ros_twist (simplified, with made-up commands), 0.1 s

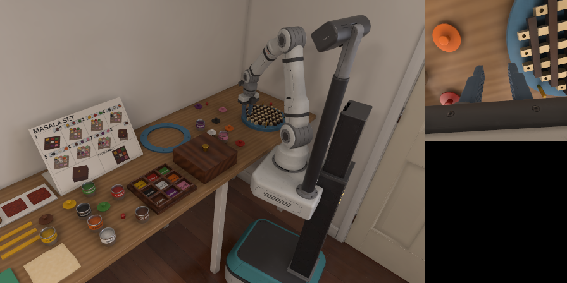R 407 -216 959, 0 -1 -100, -41 -91 1, 32. Base. Camera -234 1210 1859, 42 -70 -58, -84 -54 5

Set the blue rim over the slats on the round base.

twist: {linear: {x: 0.177, y: 0.220, z: 0.002}, angular: {x: 0.00, y: 0.04, z: -0.31}}
gripper: {position: 0.034}
cmd_vel: {linear: {x: 0.000, y: 0.000}, angular: {z: 0.00}}
